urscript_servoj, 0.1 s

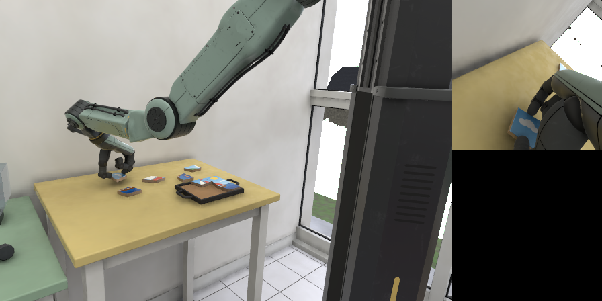R joints 20 39 53 -37 -97 96, 629 -330 782, 1 0 -100, -48 -88 0, 23, tips 23 26 130, 23 84 131, 8 53 78, -13 50 70. Torso joints 616. Camera 94 597 1138, 16 -96 -24, -98 -17 4
servoj([0.3461, 0.6752, 0.9318, -0.6424, -1.6857, 1.6751])
rq_move(204)
set_thumb([0.023, 0.026, 0.130])
set_index([0.023, 0.084, 0.131])
set_middle([0.008, 0.053, 0.078])
set_ring([-0.013, 0.050, 0.070])
set_torso([0.616])

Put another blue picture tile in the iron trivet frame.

servoj([0.3563, 0.5831, 1.1505, -0.6540, -1.7292, 1.5204])
rq_move(237)
set_thumb([0.024, 0.043, 0.124])
set_index([0.025, 0.068, 0.124])
set_middle([0.008, 0.053, 0.076])
set_ring([-0.013, 0.050, 0.068])
